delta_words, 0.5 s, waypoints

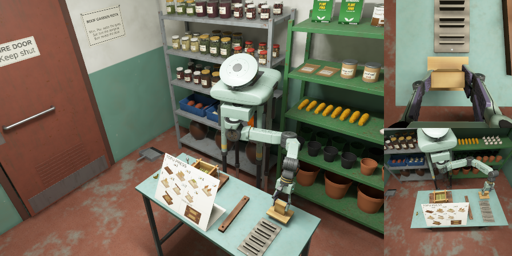R 365 1212 1086, -19 96 -22, -74 0 67, 59. Base. Camera 2105, -5 53 85, 100 10 0

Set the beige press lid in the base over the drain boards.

R left 128 up 105 away 108 tipaway 1 ccw 2 close 9 B500500500
